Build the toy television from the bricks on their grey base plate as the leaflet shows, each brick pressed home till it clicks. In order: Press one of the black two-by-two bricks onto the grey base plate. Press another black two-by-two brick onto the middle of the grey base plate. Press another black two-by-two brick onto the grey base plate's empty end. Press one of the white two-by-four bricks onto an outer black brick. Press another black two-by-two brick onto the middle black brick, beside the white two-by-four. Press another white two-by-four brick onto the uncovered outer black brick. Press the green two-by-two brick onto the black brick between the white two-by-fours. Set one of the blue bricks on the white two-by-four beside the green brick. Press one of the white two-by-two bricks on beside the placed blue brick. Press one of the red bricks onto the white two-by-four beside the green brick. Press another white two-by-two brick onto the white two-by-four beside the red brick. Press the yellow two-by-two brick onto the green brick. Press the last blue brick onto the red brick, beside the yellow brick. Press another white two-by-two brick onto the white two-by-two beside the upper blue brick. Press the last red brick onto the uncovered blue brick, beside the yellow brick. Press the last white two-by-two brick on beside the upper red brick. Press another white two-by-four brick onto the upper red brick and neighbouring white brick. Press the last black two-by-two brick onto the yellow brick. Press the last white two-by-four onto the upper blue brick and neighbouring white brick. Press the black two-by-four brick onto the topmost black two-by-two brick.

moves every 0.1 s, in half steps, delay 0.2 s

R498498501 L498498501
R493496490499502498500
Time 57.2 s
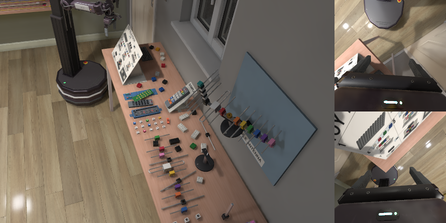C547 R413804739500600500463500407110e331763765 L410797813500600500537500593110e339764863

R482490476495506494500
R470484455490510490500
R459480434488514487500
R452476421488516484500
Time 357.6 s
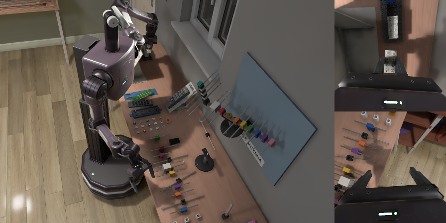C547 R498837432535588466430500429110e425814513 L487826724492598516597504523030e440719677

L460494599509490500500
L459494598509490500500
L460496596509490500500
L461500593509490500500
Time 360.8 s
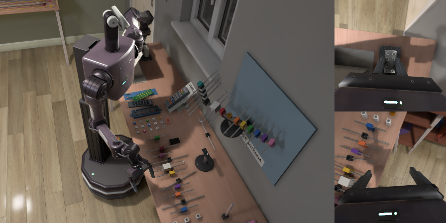C547 R498837432535588466430500429110e425815513 L473837768490596526593500537030e459737686

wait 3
L498508499
L498516499
L499524497
L499528497
L499526497
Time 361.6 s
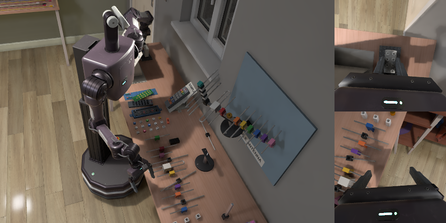C547 R498837431535588466430500429110e425814513 L473838768490596526593500537030e459738686

L500524496
L500514496
L499502497
L499500497
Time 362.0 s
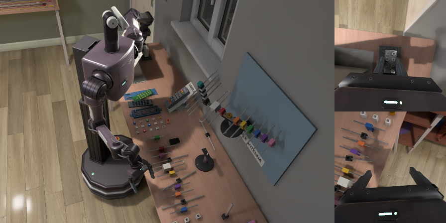C547 R498837431535588467430501429110e425814512 L473838768489596527593500537030e459738686

hold
hold
L499506497
L497512496
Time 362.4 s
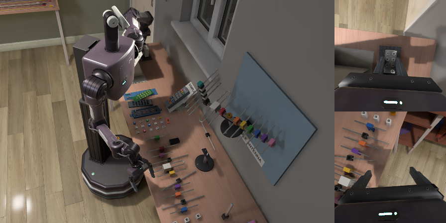C547 R498837432535587466430500429110e425815513 L473838768490596526593500537030e459737686

L500518496
L501524494
L501526494
L501524494
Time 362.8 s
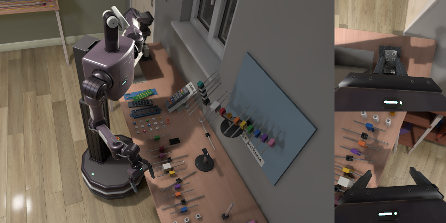C547 R498837431535588466430500429110e425814513 L474838767489596527593500537030e459738686

L500512496
L500502496
L499500497
hold
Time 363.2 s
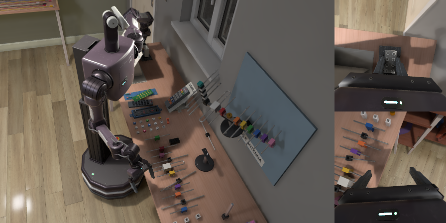C547 R498837431535588466430500429110e425815512 L474838767489595528593500537030e459738686

hold
L497500496500500500520
L497500496
hold
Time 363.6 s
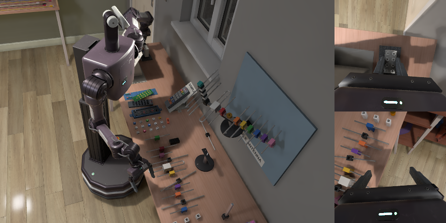C547 R498837432535588466430500429110e425815513 L474838767490596526593500537030e459737686

hold
hold
hold
hold
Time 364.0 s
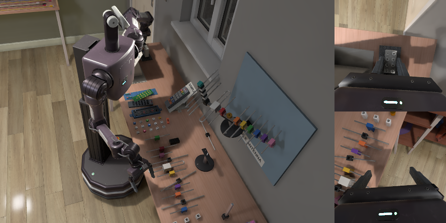C547 R498837432535588466430500429110e425815513 L474839767490596526593500537043e458737686

hold
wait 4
L498478499500500500532
L498456495
L506446471498500499500
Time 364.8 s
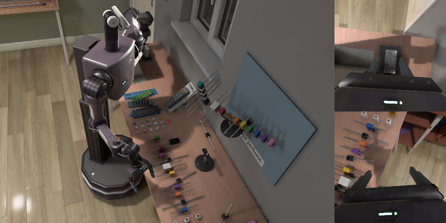C547 R498837432535588466430500429110e425815513 L474839767490596526593500537050e458737686

L516446447496500498500
L524466422494500499500e455466483
L531490404494500499500
L535502397494500499500
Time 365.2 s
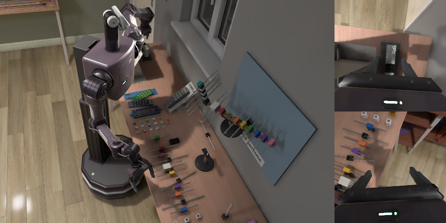C547 R498837432535587466430500429110e425815513 L475828761490596525593500537070e452728684

L533504396494500499500
L532504397492500498500
L532504397492500498500
L532504397494500499500e485504494
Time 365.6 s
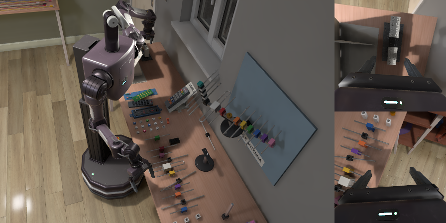C547 R498837432535588466430500429110e425814513 L483827740490597521593501537082e443724680

L534502398493500501500e490506497
L534502398492502498500e494508499
L534502398492502498500
L532502397494500499500e513492505
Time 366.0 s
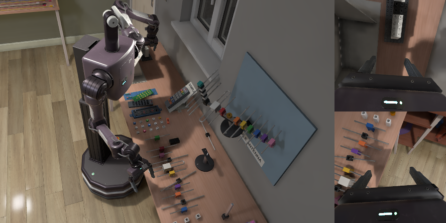C547 R498837432535588466430500429110e425814512 L490828717491598516593503537082e439723678

L532502397494500499500e526484507
L532502397491500500500
L532504397491500500500
L532502397492500498500
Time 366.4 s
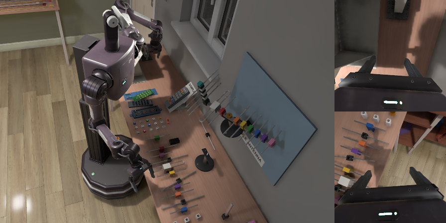C547 R498837432535588466430500429110e425814513 L498828694492599512593503536082e441722679

L532502397494500499500
L532502397494500499500e561506518
L532502397494500499500e565506518
L530502398492500498500e570520513
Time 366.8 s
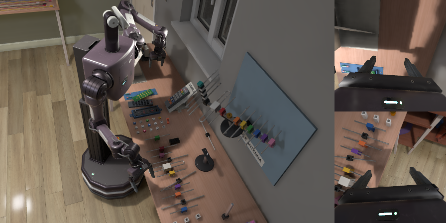C547 R498837432535588466430500429110e425815513 L506829671492600506593505536082e449724682

L532500399492502498500e570530513
L532500399494502499500
L532502397494500499500
L531504397494500499500
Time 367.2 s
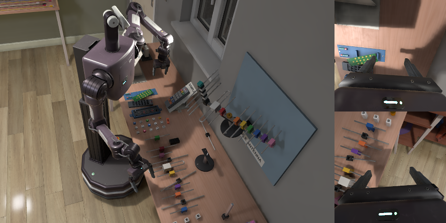C547 R499837432535588466430500429110e425814512 L514830649493600501593506535082e465728686

L526502397494500499500
L523502397496500498500
L521506398
L519506397501500498500
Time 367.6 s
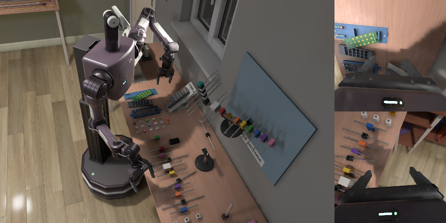C547 R499837432535588466430500429110e425814513 L521831626494600497594507535082e487736684

L517506396
L518508395501500498500e608530421
L515510396e602512411
L517508396500500496500e592494399
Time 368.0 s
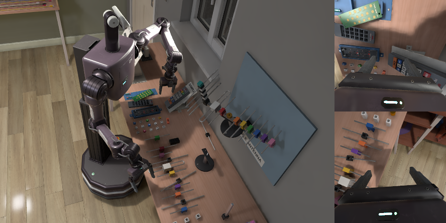C547 R499837432535588466430500429110e425814513 L526832603495600497594506535082e512745673

L517510396e583480392
L517510396501500498500e572474382
L516510398501500498500e557478385
L518510399e541490390
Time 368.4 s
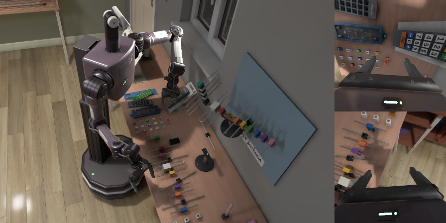C547 R498837432535588466430500429110e425814513 L531835579496600498594504535082e534745651

L518510399501502498500
L516508398
L516510398499500497500
L516510398500500496500
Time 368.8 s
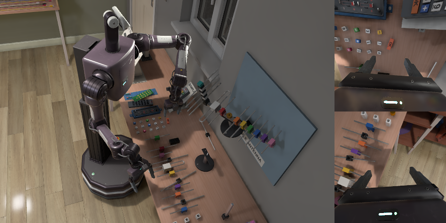C547 R498837431535588466430500429110e425814513 L535838557497600499594503535082e544742625

L518512399
L515518409
L512526423499500497500e482512417
L509532455
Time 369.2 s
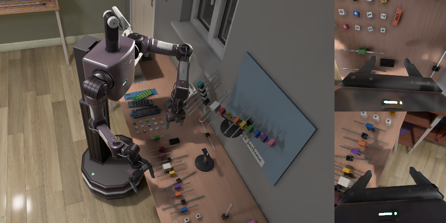C547 R498837431535588466430500429110e425814513 L540840533499600500594501534082e544746602

L504532484
L500520500
hold
L500498504500500500500
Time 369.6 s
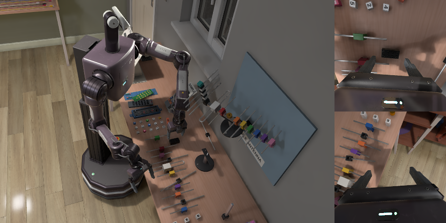C547 R498837431535588466430500429110e425814513 L541847522500600500594500534082e541749589

L499498502
hold
L498500504
L497512505
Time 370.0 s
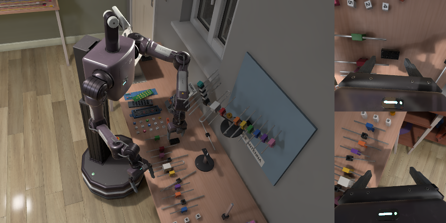C547 R498837431535588466430500429110e425814513 L542848522500600500594500534082e541749589

L497524505500502500500
L496536503
L496540503500502500500
L496534503
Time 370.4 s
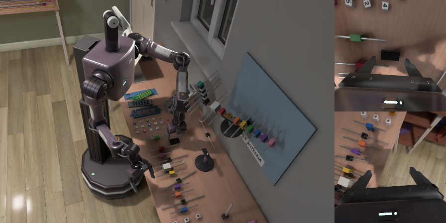C547 R498837431535588466430500429110e425814513 L541851522500600500594500534082e540751589

L498524504498502499500
L498512504
hold
hold
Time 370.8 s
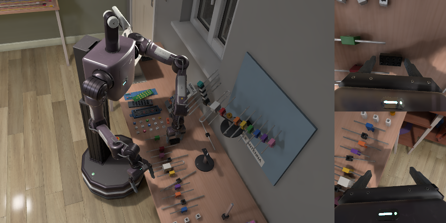C547 R498837431535588466430500429110e425814513 L541859522500600500595500532082e539755588

L499498502500500500470
hold
hold
hold
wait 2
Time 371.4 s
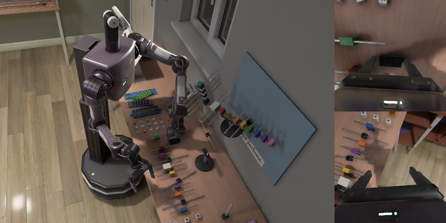C547 R498837431535588466430500429110e425814513 L541859522500600500595500532077e539756588

hold
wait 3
L502498505
hold
hold
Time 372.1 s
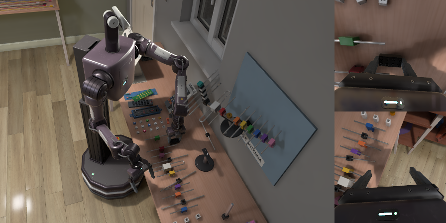C547 R498837431535588466430500429110e425814513 L541859522500600500595500532062e539756588

hold
L499478502
L498454504
L495430513e513460518
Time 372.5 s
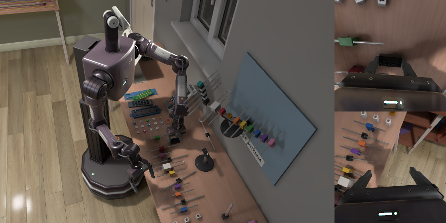C547 R498837431535588466430500429110e425814513 L541859523500600500595500532062e539755588

L492416529e517450536
L486424558499508502500
L479446584497518505500
L477468598497522505500
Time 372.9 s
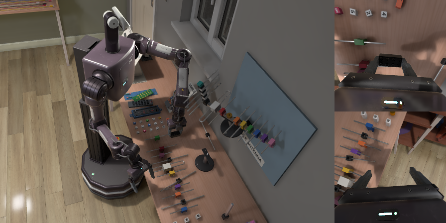C547 R498837431535588467430500429110e425815513 L540843527500600499595500531062e542747594

L473486605497522505500
L472494607497520505500e493488605
L473494605498520504500
L474494603496520503500
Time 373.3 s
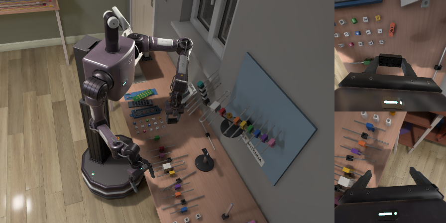C547 R498837432535588466430500429110e426815513 L535837549496600497599504516062e545742616

L471494604496520503500
L473494605496520503500
L475494606496520503500
L474492603495520504500
